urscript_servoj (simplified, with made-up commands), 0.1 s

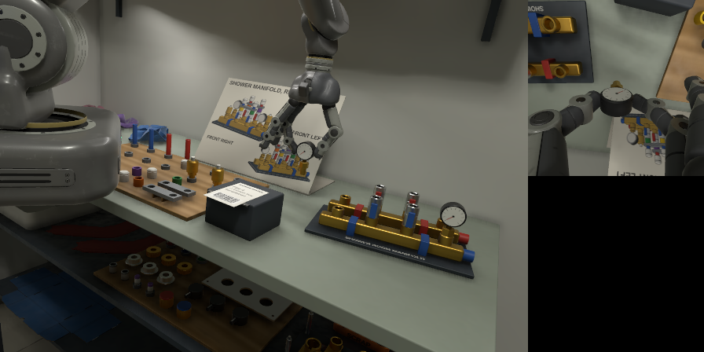R joints 4 32 33 100 -39 62 -114, 577 192 149, 1 -1 -100, -69 72 -1, 37, tips 0 -31 175, 30 98 176, 0 29 177, -30 98 176. Torso joints 755. Camera 172 -561 330, 36 88 -30, 93 -34 12
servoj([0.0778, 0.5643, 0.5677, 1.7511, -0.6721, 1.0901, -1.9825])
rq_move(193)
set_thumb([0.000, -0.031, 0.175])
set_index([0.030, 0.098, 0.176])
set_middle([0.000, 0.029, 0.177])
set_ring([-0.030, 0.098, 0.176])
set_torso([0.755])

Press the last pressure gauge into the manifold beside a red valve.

servoj([0.1293, 0.5953, 0.5508, 1.6868, -0.6982, 1.1252, -2.1005])
rq_move(218)
set_thumb([0.000, -0.008, 0.168])
set_middle([0.000, -0.005, 0.163])
